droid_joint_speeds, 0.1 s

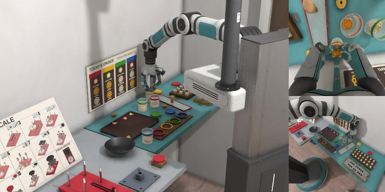R joints 2 83 41 0 56 -49, 776 -20 80, 0 0 -100, 67 74 0, 26, tips 0 -20 147, 20 -7 146, 13 17 147, -12 17 146, -22 -7 147. Torso joints 835. Base. Camera -1065 1154 971, 78 -48 -40, -53 -85 -1

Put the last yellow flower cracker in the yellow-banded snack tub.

[0.00, 0.00, 0.00, 0.00, 0.00, 0.00, 0.85, 0.000, 0.000, 0.000, 0.015, 0.002, 0.010, 0.005, 0.015, 0.010, 0.000, 0.000, 0.000, -0.015, -0.008, 0.010, 0.000, 0.000, 0.000, 0.00]
